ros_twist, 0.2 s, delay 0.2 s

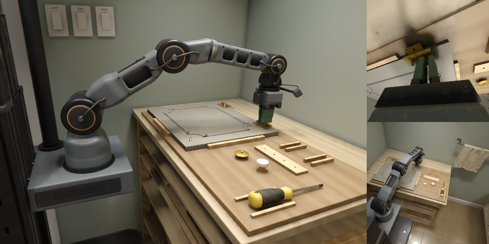R 654 -105 63, -1 0 -100, -18 -98 0, 7. Base. Camera 50 -822 362, 36 87 -33, 93 -37 1

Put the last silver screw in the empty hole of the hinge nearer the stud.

twist: {linear: {x: 0.000, y: -0.001, z: -0.013}, angular: {x: 0.00, y: 0.00, z: 0.00}}
gripper: {position: 0.000}
cmd_vel: {linear: {x: 0.000, y: 0.000}, angular: {z: 0.00}}
